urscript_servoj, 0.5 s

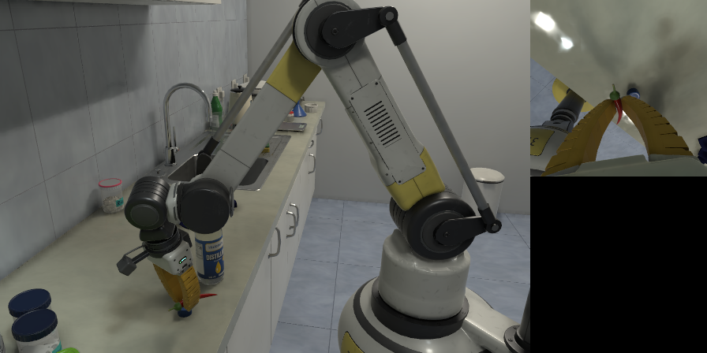R joints 32 32 145 -13 98 130, 390 -291 61, -24 -11 -96, 30 -95 3, 11. Torso joints 82. Camera 653 420 618, -51 -79 -35, -84 54 0
servoj([0.5572, 0.5632, 2.5338, -0.2224, 1.7184, 2.2657])
rq_move(229)
set_torso([0.082])

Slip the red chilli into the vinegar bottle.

servoj([0.9732, 0.0513, 2.3047, 0.2979, 1.2914, 1.9108])
rq_move(232)
